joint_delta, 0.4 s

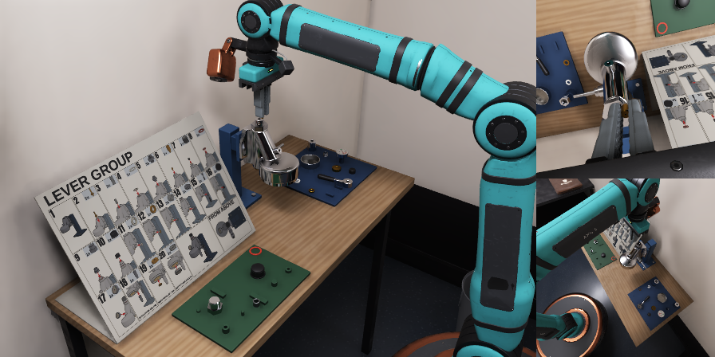R joints -28 3 79 0 97 7, 607 286 323, 0 1 -100, -35 94 1, 8. Base. Camera -399 919 906, 70 -45 -55, -55 -84 -1

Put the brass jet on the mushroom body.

R518518494496488479492
